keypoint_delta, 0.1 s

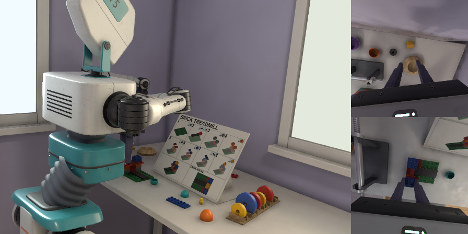R -185 516 1574, 0 100 0, 67 0 -74, 31. L -158 470 1924, 0 100 0, 54 0 84, 46. Base. Camera 584, 1 19 98, 100 -7 0

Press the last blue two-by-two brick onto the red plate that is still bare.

R500500500490500511510500489 L500500500 B500500500
